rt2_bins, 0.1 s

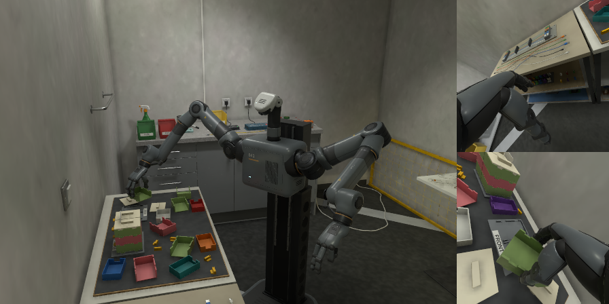R 409 -609 927, 0 0 -100, 100 -1 0, 72, tips 17 4 124, 28 93 125, 6 93 124, -14 43 57. L 421 467 975, 0 0 -100, -100 9 0, 96, tips 17 13 122, 29 -106 123, 6 -107 125, -13 -40 67. Base. Camera 1412 898 1681, -72 -63 -29, -65 76 -1

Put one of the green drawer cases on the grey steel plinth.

0 132 128 127 128 128 143 103 128 128 128 128 128 128 128 128 128 128 128 128 128 128 128 128 128 128 0 128 128 128 128 128 128 128 128 128 128 128 128 128 128 128
